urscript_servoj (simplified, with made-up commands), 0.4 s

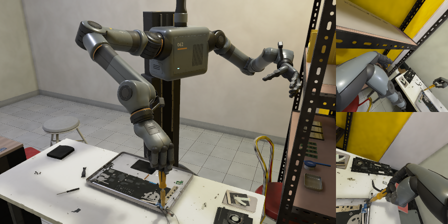R joints 61 102 -84 102 79 -26 31, 586 -513 169, 7 -1 -100, 100 -5 7, 7, tips 16 29 123, 25 60 125, 6 45 63, -14 43 56. L joints 14 55 -11 128 76 -47 71, 546 104 295, -5 -92 -38, -99 0 12, 96, tips 17 13 122, 29 -106 124, 6 -107 125, -18 -107 121. Torso joints 607. Camera 1070 -865 582, -73 57 -38, 61 79 1
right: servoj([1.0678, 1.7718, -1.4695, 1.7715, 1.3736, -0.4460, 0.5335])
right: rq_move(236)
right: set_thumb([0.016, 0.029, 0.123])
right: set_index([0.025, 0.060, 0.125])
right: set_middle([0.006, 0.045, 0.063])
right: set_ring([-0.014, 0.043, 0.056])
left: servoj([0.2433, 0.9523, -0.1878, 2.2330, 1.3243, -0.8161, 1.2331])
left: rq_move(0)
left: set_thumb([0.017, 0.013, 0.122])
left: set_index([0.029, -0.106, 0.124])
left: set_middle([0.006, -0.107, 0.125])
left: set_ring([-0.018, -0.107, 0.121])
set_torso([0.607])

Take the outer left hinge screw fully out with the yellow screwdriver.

right: servoj([1.1252, 1.6873, -1.4199, 1.5152, 2.1804, -0.6014, -0.5452])
right: rq_move(255)
right: set_thumb([0.021, 0.047, 0.117])
right: set_index([0.023, 0.042, 0.118])
right: set_middle([0.006, 0.045, 0.064])
left: servoj([0.2498, 0.9519, -0.1903, 2.2304, 1.3237, -0.8186, 1.2362])
set_torso([0.606])
